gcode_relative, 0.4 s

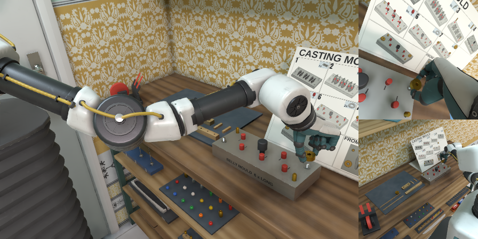R 502 -690 84, 4 -1 -100, 93 -37 4, 13, tips 15 28 124, 15 67 125, 6 44 65, -10 41 59, -21 41 53. Base. Camera -99 -854 522, 63 61 -48, 65 -75 -10

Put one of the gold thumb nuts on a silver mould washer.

G91 G1 X-0.9 Y0.0 Z-7.1 A-0.2 B-0.3 C0.0 S0.0
